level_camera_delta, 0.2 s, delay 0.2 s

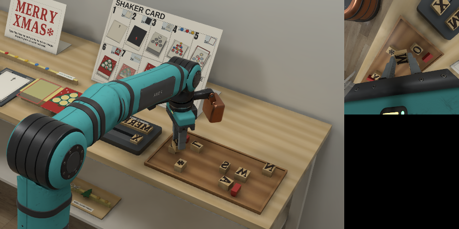R 63 1039 1279, 1 100 -2, -33 2 94, 33. Camera 1923, 2 59 80, 100 -4 0

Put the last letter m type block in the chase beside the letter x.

R442500534498402499491
